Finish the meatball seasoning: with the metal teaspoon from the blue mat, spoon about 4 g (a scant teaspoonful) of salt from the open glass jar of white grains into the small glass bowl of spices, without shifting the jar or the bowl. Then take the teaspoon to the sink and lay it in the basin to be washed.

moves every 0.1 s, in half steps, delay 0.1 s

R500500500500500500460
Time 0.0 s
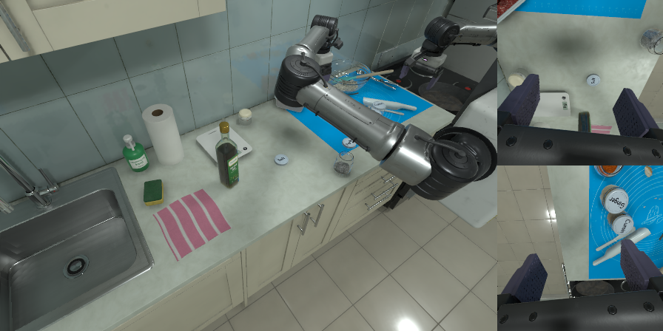C548 R657641477500600500435500576094e737607491 L560638478501600501543501410094e529594402

R496500504500504502460
R493500509502512502460
R488500517502522504500
R483502526505530508465
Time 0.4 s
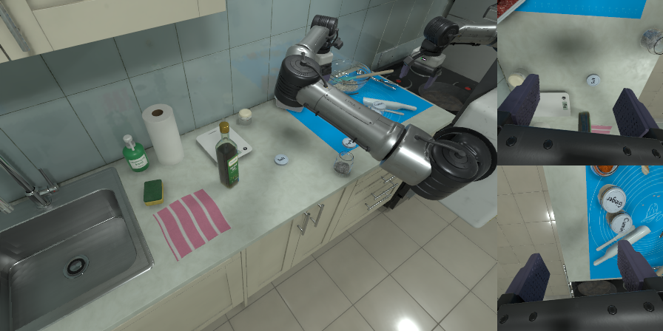C548 R656641479498600501441498581078e736607491 L560638478500600501543501410094e529594402

R481502530505536510500
R479502532505538510500
R479502532505540510500
R479504532507540509500
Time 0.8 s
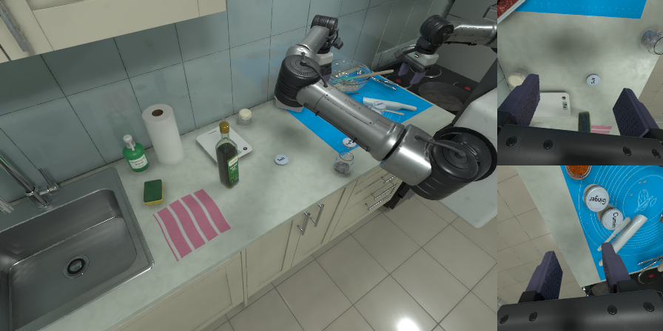C548 R652641485493600505462493592052e735608492 L560638478500600501543501410094e529594402

R479506532507538507500
R479506530507538507500
R479506530505538510500
R481506532507538509500
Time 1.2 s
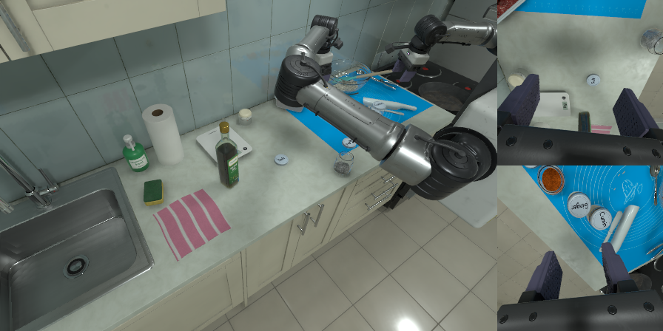C548 R647643492489599512493487599052e732609493 L560638478500600501543501410094e529594402

R481508534507538509500e490500505
R479508532507538509500e488500505
R479510532507538509500e484500506
R481510532507538509500
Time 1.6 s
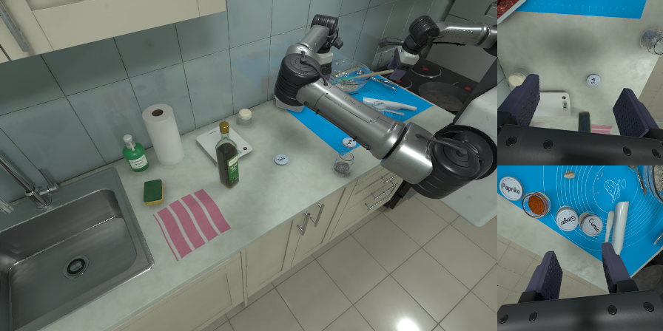C548 R643644498487597519518483597052e730609494 L560638478500600501543501410094e529593402

R481506532509538509500
R479510532509538509500
R479514532507536507500
R481514532507538507500
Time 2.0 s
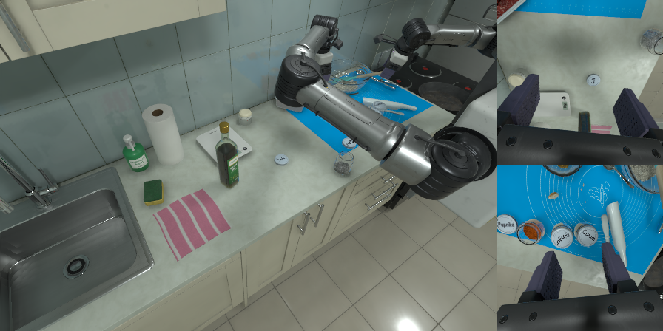C548 R638647506488595529548480585052e725611495 L560638478500600501543501410094e529594402

R481514532509538509500
R481514532509538509500
R481514532509538509500
R481516532509538509500
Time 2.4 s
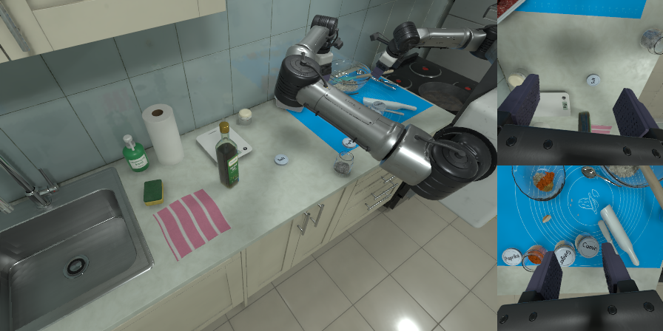C548 R634650513491592537571479567052e720613497 L560638478500600501543501410094e529594402

R483516534511536507500
R483516532511536507500
R481518532511538509500
R481520532511538509500e466508505
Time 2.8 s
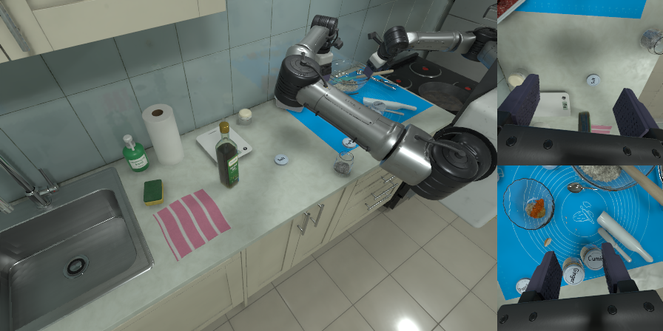C548 R631653519496589544586480548052e715615498 L560638478500600501543501410094e529594402

R483520532511536507500
R483520532511536507500
R481522532511538507500
R481522532513538507500
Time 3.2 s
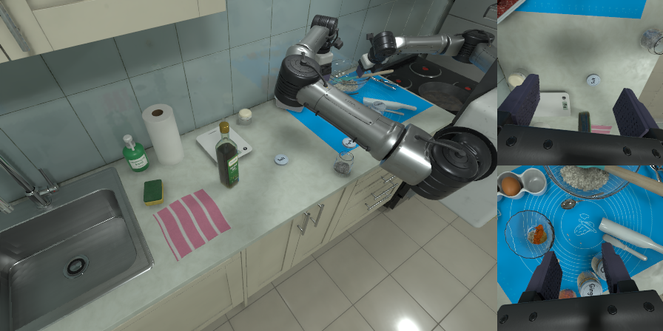C548 R627658526506585552597483518052e706618499 L560638478500600501543501410094e529594402

R483522532513536507500
R483524532513536507500
R483526532513536507500
R481526532513536507500
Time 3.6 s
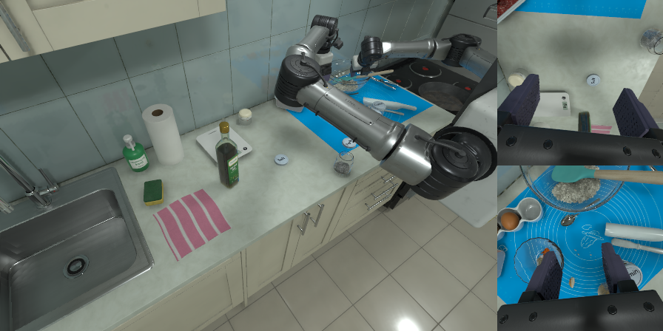C548 R623663533516581556599487490052e697622499 L560638478500600501543501410094e529594402

R481526532511538507500
R483528532509538507500
R483530530507538509500
R481530530507538509500
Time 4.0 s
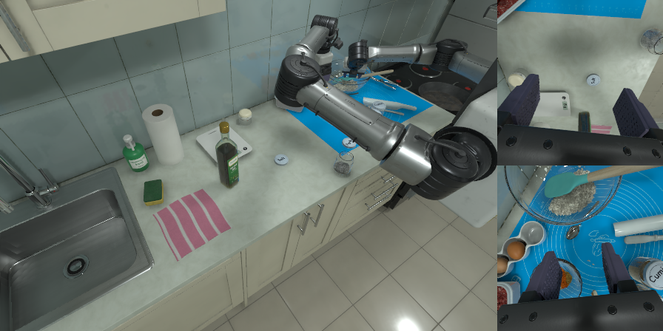C548 R619668540527579555592494462052e686626497 L560638478500600501543501410094e529594402

R483528526505532508500
R486520520505524506500
R493512513502514504500
hold
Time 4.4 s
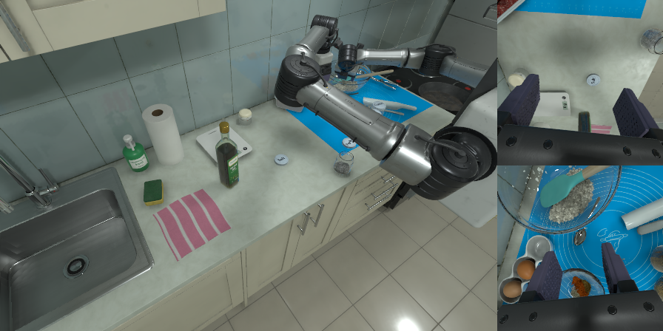C548 R616673544534579552584499446052e679629496 L560638478500600501543501410094e529594402

hold
R502504500
R504524504496496504500
R511550507491492507500
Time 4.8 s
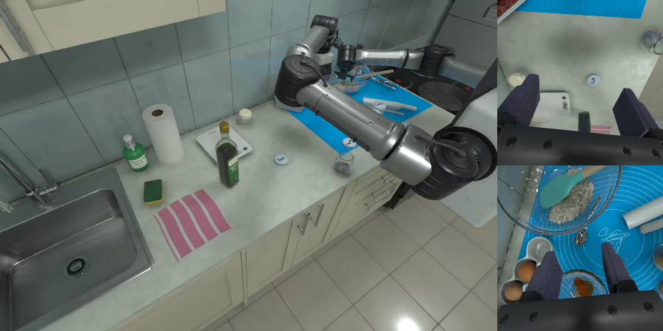C548 R616675544533580551584500446052e679630495 L560638478500600501543501410094e529594402

R517578510487488507500
R518592514485488510500
R516588520489492507500
R513572527494496505500
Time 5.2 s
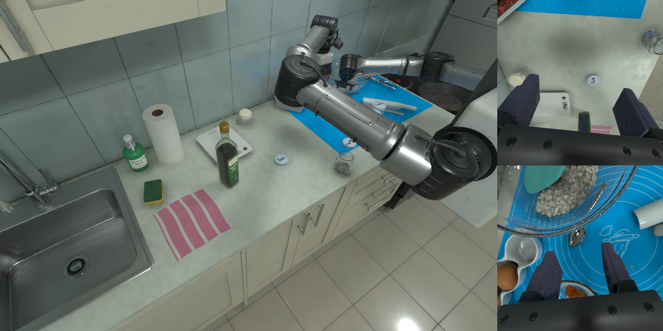C548 R620692548525586545588500452052e682638494 L560638478501600501543501410094e529594402

R509560529
R507554527
R506546519
R506534516
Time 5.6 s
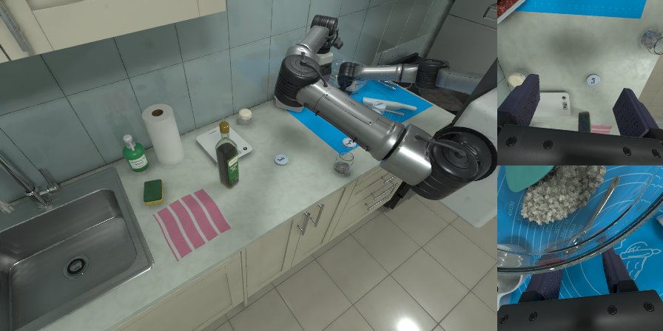C548 R622703553524586545588500453052e679642492 L560638478500600501543501410094e529594402

R505524512
R505516508
R508510497
R509504485498500500500
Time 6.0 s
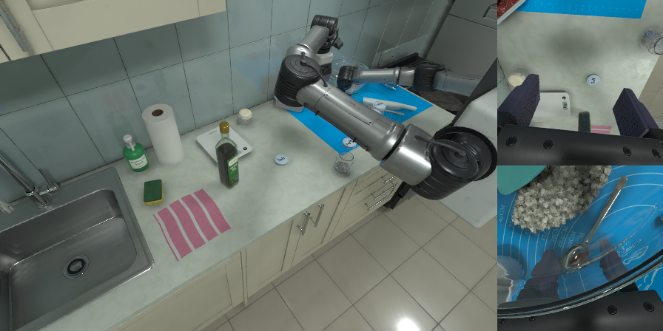C548 R623707555524586545588500453052e677644491 L560638478500600501543501410094e529594402

R517502474496500502500
R523500468494502503500
R526500461
R526500459496504500500
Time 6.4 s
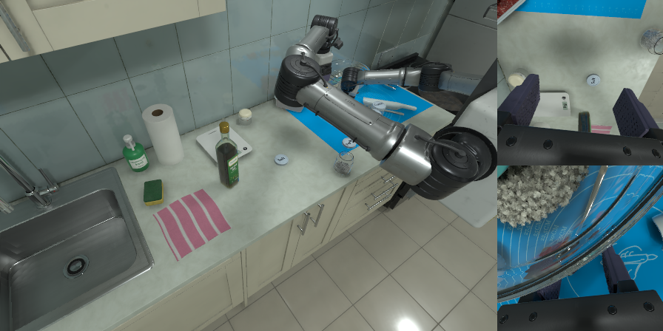C548 R626708549523588542588500452052e684645492 L560638478501600501543501410094e529594402

R524502461498506500500
R521502470500506500500e531494505
R514500495502504500500e511494505
R506498521504504498500
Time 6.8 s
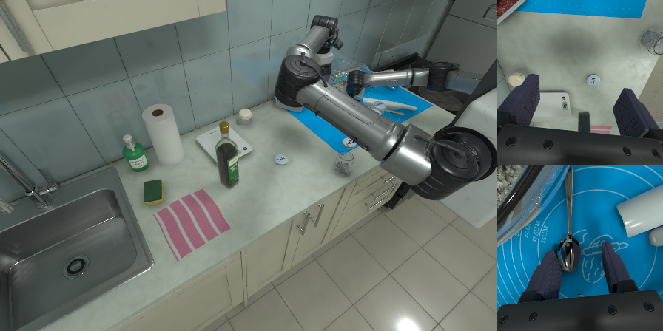C548 R631708542524588541586500450052e692645493 L560638478501600501543501410094e529594402

R503498534506508495500
R503498532506512495500
R502500518504508498500
hold
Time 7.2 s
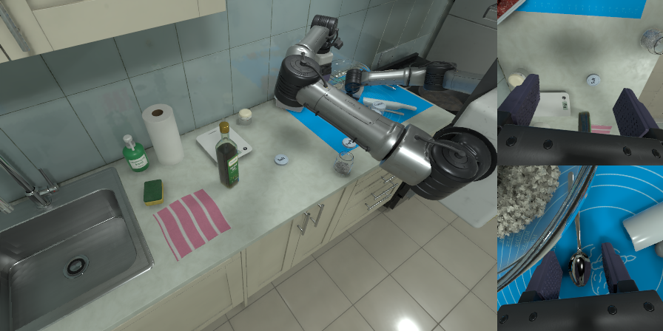C548 R632708548529586542583500444052e689644493 L560638478500600501543501410094e529594402

hold
hold
hold
hold
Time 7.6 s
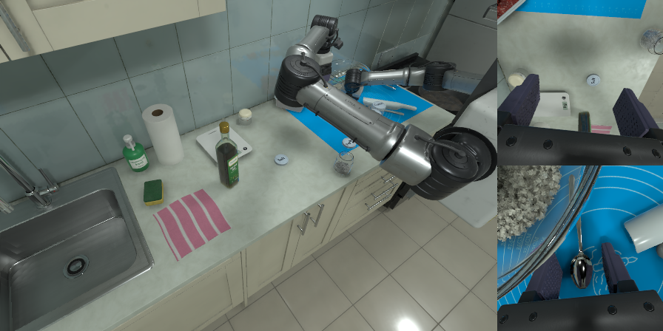C548 R632708548529586543583500444052e688644493 L560638478500600501543501410094e529594402

hold
R500500500500500500497
R500500500500500500497
hold
R500500500500500500497
R500500500500500500497
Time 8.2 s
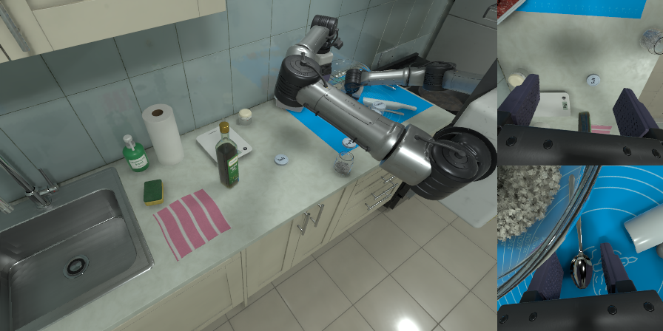C548 R632708548529586543583500444049e688644493 L560638478501600501543501410094e529594402

hold
R500500500500500500497
hold
R500500500500500500497
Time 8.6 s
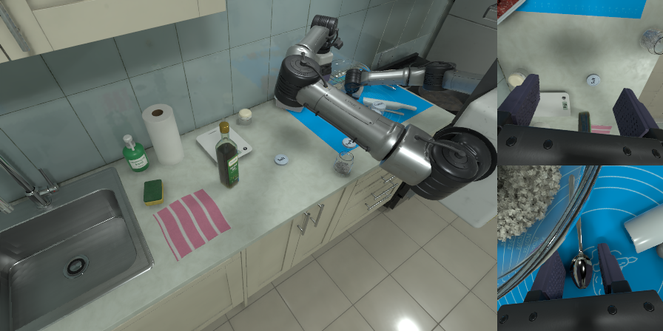C548 R632708548529586543583500444044e688644493 L560638478501600501543501410094e529594402

hold
R500500500500500500497
hold
R500500500500500500497
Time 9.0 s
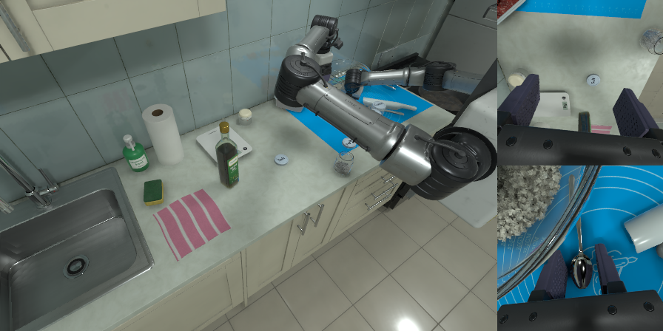C548 R632708548529586543583500444038e688644493 L560638478501600501543501410094e529594402

hold
R500500500500500500497
hold
R500500500500500500497
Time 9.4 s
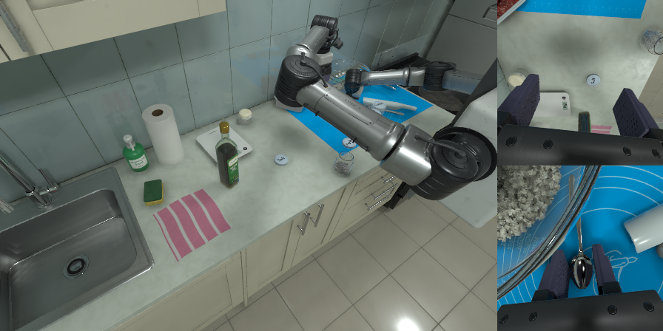C548 R632708548529586543583500444032e688644493 L560638478501600501543501410094e529594402

hold
R500500500500500500497
hold
R500500500500500500497
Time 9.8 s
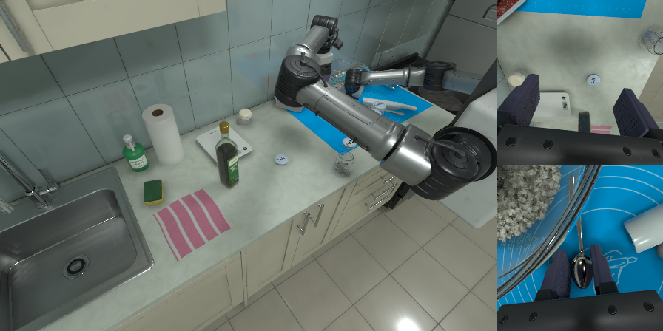C548 R632708548529586543583500444028e688644493 L560638478501600501543501410094e529594402

hold
R502496496500500500497
R505490487500500500497
R508478475500500500497
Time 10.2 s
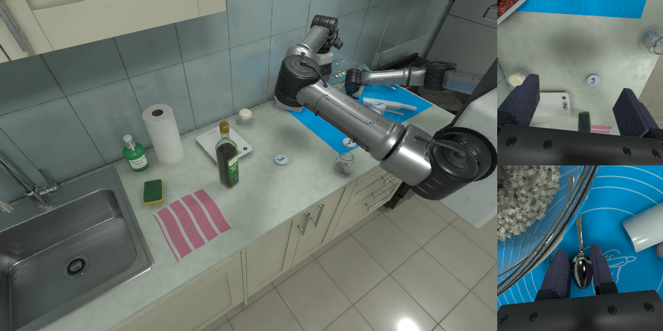C548 R632707548529586543583500444027e688644493 L560638478500600501543501410094e529594402

R510466463500500500497
R509446451500500500497
R508426443500498500497
R504412439500492500497
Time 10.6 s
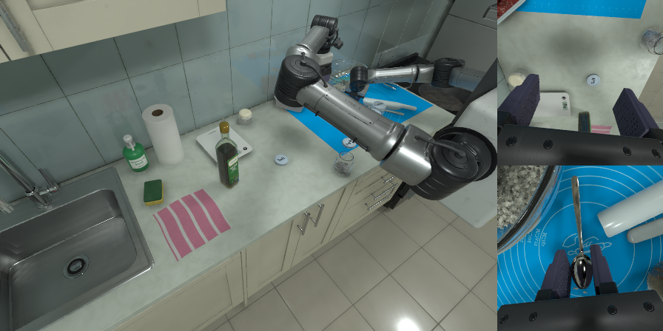C548 R634698539529586543583500444027e695642494 L560638478501600501543501410094e529594402

R500406440500484500497
R492414444500476500497
R487430451498468498500
R482452458498464498500 L500500498500500498497
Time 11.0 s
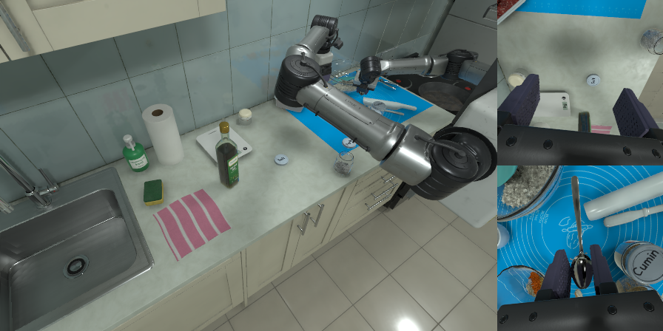C548 R633679526521586547591500459027e705633497 L560638478501600501543501410094e529594402

R476470460498462500500 L500502496502500496500
R474482462500462500500 L499506494503502492497
R472484463500460500500 L501512490505502485497
R472484465498460500497e506482503 L501514486506502481500
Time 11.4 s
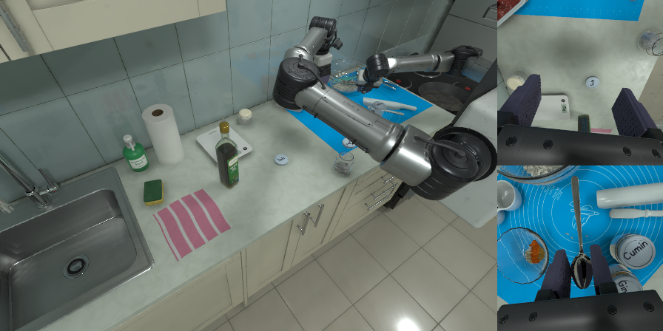C548 R629674519509586551598500482027e706631497 L560639477505600503542500409088e528595401

R472484465498460500497 L500516482508502477497
R474484462500460500497 L500516482510504475500
R474484460500460500497 L500518480509504473497
R474484462498460500497 L500518480509504473500
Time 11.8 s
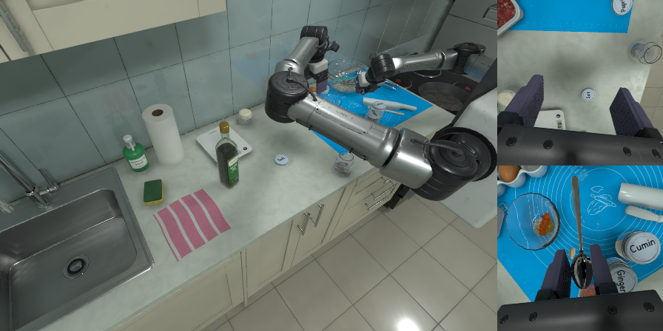C548 R623671511494586551599500512027e707628497 L560642474521597508540499408082e522601395

R472484465498460500497 L500516480508504475497
R472484463500460500497 L502514482508504475500
R474484460500460500497 L502516482509502473497
R474486460498460500497 L500516480509502473500
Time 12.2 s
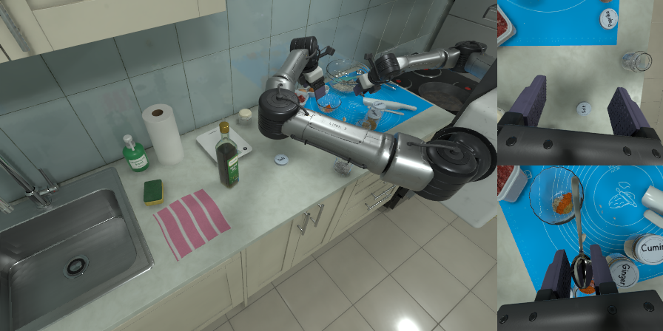C548 R618668503480586547592500540027e707627498 L561645470539591514537498407076e517608387

R474484460498460500497 L500516480510504475497
R474486460500460500497 L500516480510504475500
R474488460502462500497 L500516480507504473497
R474492460502462502500e494488503 L500516480507504473500
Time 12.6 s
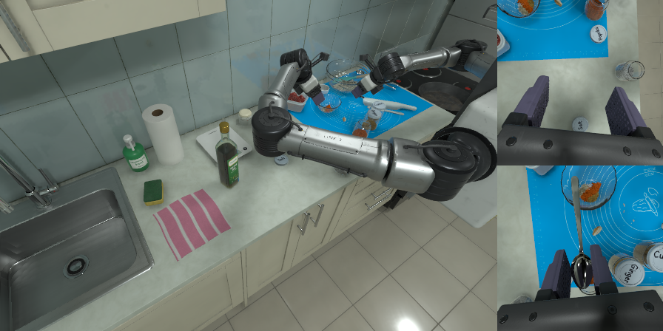C548 R613665495468586539577499564027e707625498 L561649465555581519535498406070e514616379

R474496460504460502500 L500514480509504473497
R474498460506460501500 L500514480510502475500
R474500458508460503500 L500516480508504475497
R474500458508462503500 L498514480507504473500
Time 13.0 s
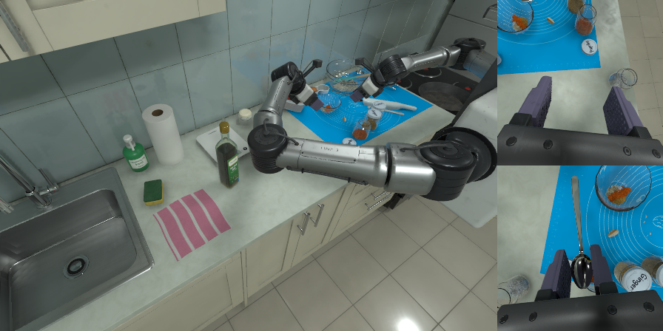C548 R607664486457585531556497583027e705624498 L561652461570568522532498405064e512624372

R474502460506462503500 L498514480509504473497
R474502460506460501497 L498514480510502475500
R476500458506460501497 L500514480508504475497
R476500458506462503497 L500514480507504473500e501530474
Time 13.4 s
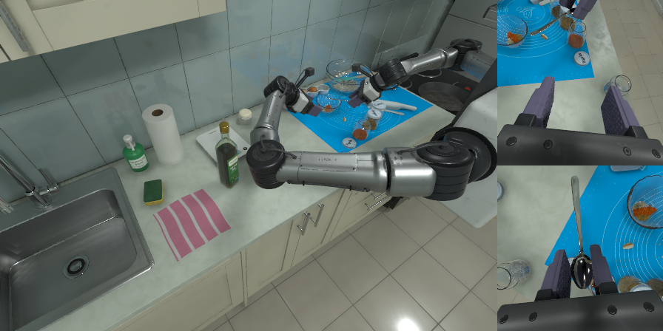C548 R602664478448582522530493595027e702625498 L560655457582552524529498404058e511632366

R476500458506462503497 L498514478509504473497
R474500458508460503497e482494502 L498514478510502475500
R473500456508460503497e478490502 L498512482508502479497
R476500458506460501500 L499508488504502483500
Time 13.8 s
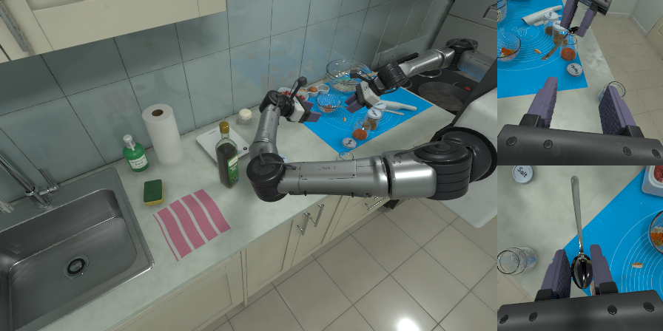C548 R597664469441580511502488599027e698624498 L560658453590535525527500404052e512639360

R476500458506462501500 L499506492503502488497
R478500462506466503497 L499504494
R483500472504472502497 L500502498502502498497
R490500483502482502497 L500500500
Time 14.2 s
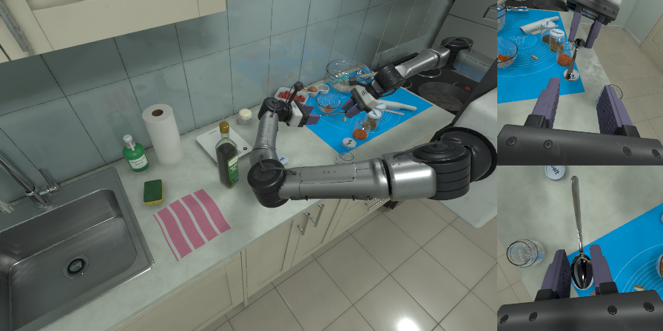C548 R592664460439579499477483596027e693623498 L560659451593528525526500403046e513643358

R495498492502492500497 L500500502500500500497
R500500498500498500497
R500500500500500500497 L500500498500500500497
R500500502500500500497
